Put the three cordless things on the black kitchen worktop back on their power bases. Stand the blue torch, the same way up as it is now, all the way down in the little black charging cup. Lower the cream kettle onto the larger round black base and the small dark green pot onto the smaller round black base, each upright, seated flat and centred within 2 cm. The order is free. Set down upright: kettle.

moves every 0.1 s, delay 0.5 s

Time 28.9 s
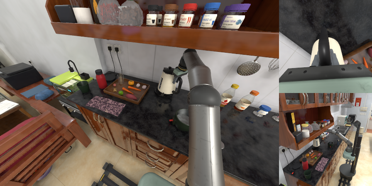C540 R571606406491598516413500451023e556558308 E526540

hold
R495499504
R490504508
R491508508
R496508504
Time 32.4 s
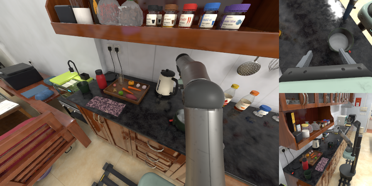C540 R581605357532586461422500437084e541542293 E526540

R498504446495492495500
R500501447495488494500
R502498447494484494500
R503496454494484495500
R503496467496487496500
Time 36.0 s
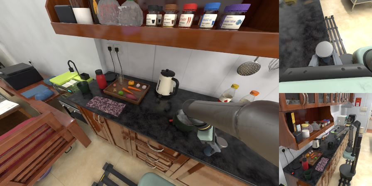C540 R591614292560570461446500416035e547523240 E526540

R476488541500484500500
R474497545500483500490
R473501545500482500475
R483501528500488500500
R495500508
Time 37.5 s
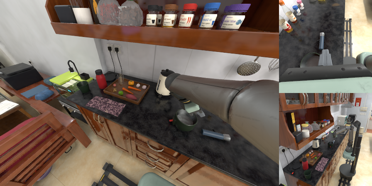C540 R576594318570570485479500402000e544523242 E526540

R525516525505511513540
R530519530506513516500
R532521530507513517500
R532521527508511518500
R533520519509507520500
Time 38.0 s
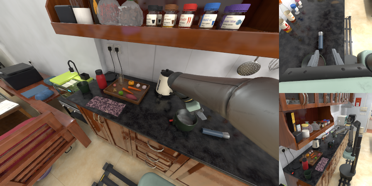C540 R579596322564575483473501404059e544523246 E526540

R534520510509503521500
R532519500509498521500
R529518492509494521500
R526515485509492520500
R525514482509491519500
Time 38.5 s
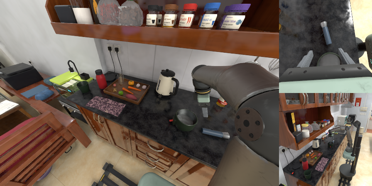C540 R597608336531593483452500412080e547527265 E526540

R525514481509492520500
R525513481508493521500
R525513481508494521500
R525513481509496521500
R525512481508498521500
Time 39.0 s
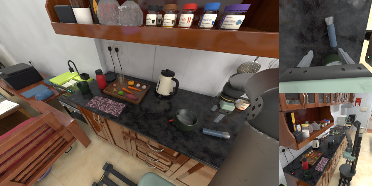C540 R613617331494600500462497407080e559530268 E526540

R525511481507499521500
R521509484506500519500
R516508487505501515500
R508504493502501508500
hold
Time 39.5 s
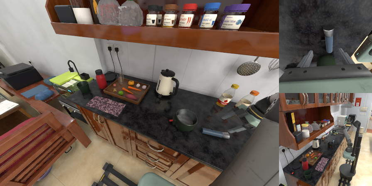C540 R627624320454588513472500404080e580538273 E526540

R499500501500500500500
hold
hold
hold
R495510501
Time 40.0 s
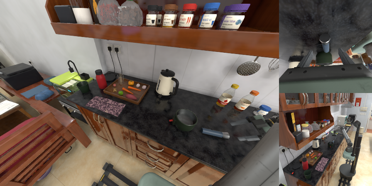C540 R634627315436575519471500404080e594547275 E526540

R490520503
R486525504
R483527504
R483524505
R486518505
R490512503
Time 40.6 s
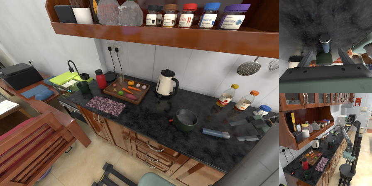C540 R632630315436575519471500404080e594547276 E526540

R493508502500500500460
R497504501500500500460
R499501500500500500460
R500500500500500500460
R500499500500500500462
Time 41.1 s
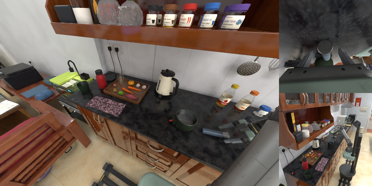C540 R624643318436575519471500404080e593548278 E526540

hold
R500498500
R500488500
R500476500
R499466500500499497500
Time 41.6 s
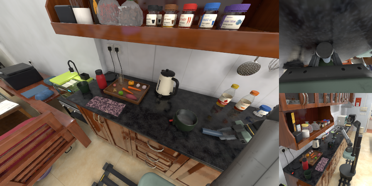C540 R623644318436575519471500404035e592548278 E526540

R498462501500498494500
R496466502499497488500
R495473504499496483500
R494479504499496481500
R495484504499496481500
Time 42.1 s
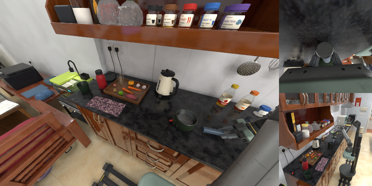C540 R623637318437575519471500404035e588544275 E526540

R495486505498495481500
R495486505498495480500
R495486504499495480500
R495485504499496481500
R495485505499496481500
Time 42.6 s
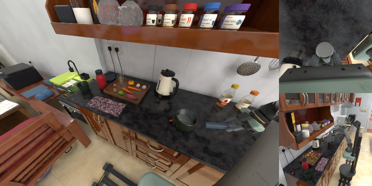C540 R621621320460590514478506403035e571532267 E526540

R495485505499495480500
R495484505499495480500
R495484505499495481500
R495484505499496481500
R495483505499496480500
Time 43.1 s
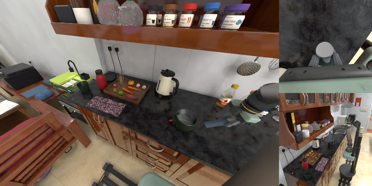C540 R618613322495599510490509401035e557526256 E526540

R495483505498495480500
R495483505498495481500
R494482506499495481500
R494482506499496480500
R495484504499496482500
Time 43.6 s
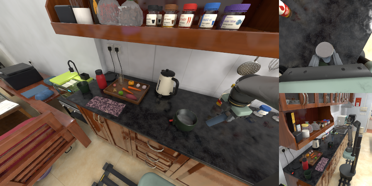C540 R615605325532594509503508400035e550523246 E526540

R496487504499497486500
R498492502499498492500
hold
hold
hold
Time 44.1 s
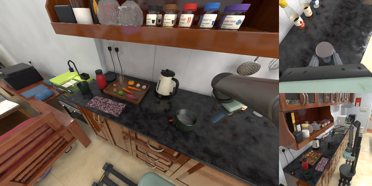C540 R612595328564576511514502401035e547523240 E526540

B500504500
B500512500
B500521500
B499529500
B499537500
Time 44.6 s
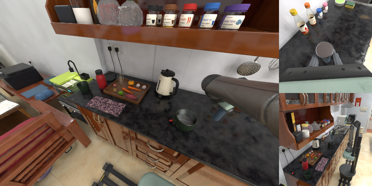C540 R611592329571570512517500401035e546523239 E526540

B500544500
B500550500
B500555499
B500559499
B500563500
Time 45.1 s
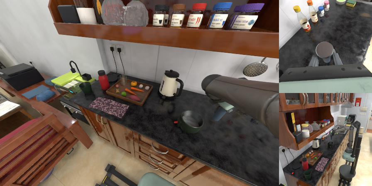C540 R611592329571570512517500401035e546523240 E526540

B499566500
B499568500
B500569500
B500568500
B500567499
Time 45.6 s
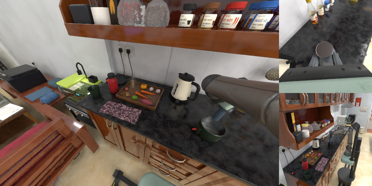C540 R611592329571570512517500401035e546523240 E526540

B500564499
B499560500
B499556500
B500551500
B500544500
